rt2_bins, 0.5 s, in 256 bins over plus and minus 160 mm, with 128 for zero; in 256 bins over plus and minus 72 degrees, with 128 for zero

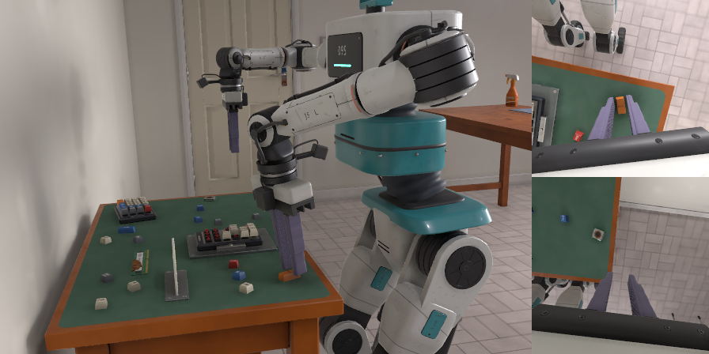R 327 -411 912, 0 0 -100, -9 -100 0, 33. L 350 264 805, -14 -4 -99, -29 96 0, 26. Base. Camera 607 1160 1181, -22 -95 -22, -97 24 -4

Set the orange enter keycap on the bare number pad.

0 128 128 128 128 128 128 189 129 128 124 128 128 129 227 128 128 128
